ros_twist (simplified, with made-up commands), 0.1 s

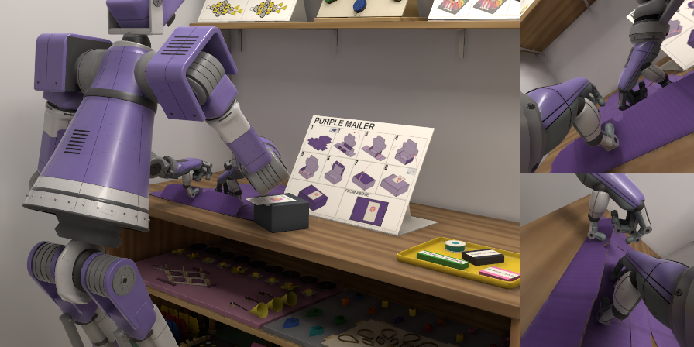R 514 44 -1, 9 -1 -100, 35 94 3, 25, tips 16 19 106, 16 75 108, 7 44 74, -10 40 66. L 502 132 49, 57 -10 -82, -81 14 -57, 25, tips 17 -20 106, 16 -75 107, 6 -43 74, -10 -40 66. Base. Camera -1251 -1174 524, 83 52 -19, 53 -85 0

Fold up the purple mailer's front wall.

right_twist: {linear: {x: 0.000, y: 0.000, z: 0.000}, angular: {x: 0.00, y: 0.00, z: 0.00}}
right_gripper: {position: 0.031}
right_thumb: {thumb_x: 0.000, thumb_y: 0.000, thumb_z: 0.000}
right_index: {index_x: 0.000, index_y: 0.000, index_z: 0.000}
right_middle: {middle_x: 0.000, middle_y: 0.000, middle_z: 0.000}
right_ring: {ring_x: 0.000, ring_y: 0.000, ring_z: 0.000}
left_twist: {linear: {x: 0.002, y: -0.002, z: -0.005}, angular: {x: 0.00, y: 0.00, z: 0.00}}
left_gripper: {position: 0.025}
left_thumb: {thumb_x: -0.011, thumb_y: -0.001, thumb_z: 0.000}
left_index: {index_x: 0.000, index_y: 0.000, index_z: 0.000}
left_middle: {middle_x: 0.000, middle_y: 0.000, middle_z: 0.000}
left_ring: {ring_x: 0.000, ring_y: 0.000, ring_z: 0.000}
cmd_vel: {linear: {x: 0.000, y: 0.000}, angular: {z: 0.00}}
